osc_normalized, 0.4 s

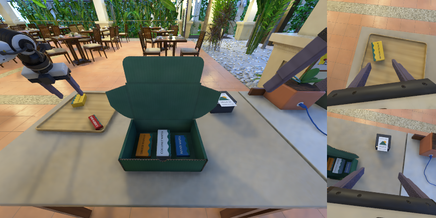R 438 -279 274, 35 6 -93, 18 -98 0, 128. L 554 541 103, 34 16 -93, 44 -90 0, 78. Base. Head 8 40. Camera 154 12 399, 76 11 -64, 14 -99 0

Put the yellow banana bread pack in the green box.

[0.000, 0.000, 0.000, 0.000, 0.000, 0.000, -1.00, 0.147, 0.174, -0.031, 0.003, -0.005, 0.036, -0.22, 0.000, 0.000, 0.000, 0.000, 0.000]
